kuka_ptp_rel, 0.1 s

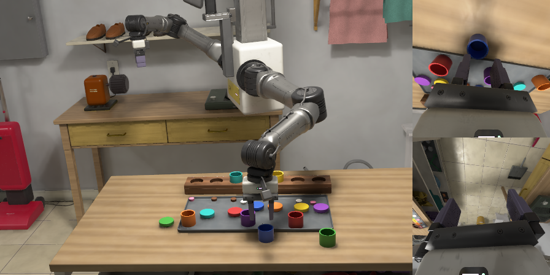R joints 125 51 -101 109 -64 98 -123, 453 -251 330, 0 0 -100, 0 -100 0, 94. L joints 91 104 -100 65 92 -78 34, 215 844 72, 2 6 -100, 96 -29 0, 42. Torso joints 341. Base. Camera 546 2113 763, -14 -93 -33, -98 18 -8

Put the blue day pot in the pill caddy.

R: PTP_REL {A1 0.00, A2 0.02, A3 0.00, A4 0.05, A5 0.01, A6 0.00, A7 0.03}
L: PTP_REL {A1 -0.13, A2 -1.06, A3 -1.08, A4 -2.62, A5 1.67, A6 -0.02, A7 -1.79}
L: GRIP(54.1)
